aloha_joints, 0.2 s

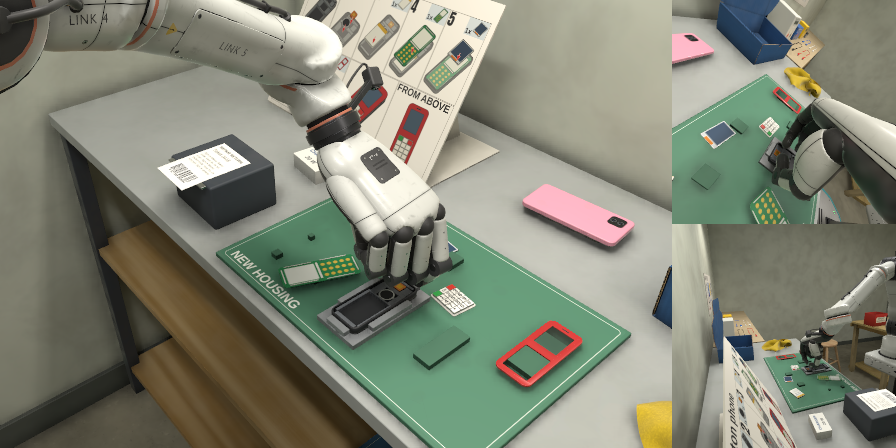R joints -9 27 93 -65 87 92, 642 -52 40, 0 -2 -100, -4 -100 2, 3, tips 24 48 154, 25 83 157, 9 62 100, -14 59 88, -31 56 79. Torso joints 386. Camera 104 -418 602, 61 53 -60, 65 -76 -1
[-0.153, 0.479, 1.620, -1.130, 1.514, 1.611, 0.02, 0.024, 0.048, 0.154, 0.025, 0.083, 0.157, 0.009, 0.062, 0.100, -0.014, 0.059, 0.088, -0.031, 0.056, 0.079, 0.386]

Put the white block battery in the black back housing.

[-0.170, 0.445, 1.665, -1.142, 1.394, 1.559, 0.15, 0.024, 0.037, 0.156, 0.024, 0.096, 0.157, 0.009, 0.062, 0.104, -0.014, 0.059, 0.092, -0.031, 0.056, 0.080, 0.386]
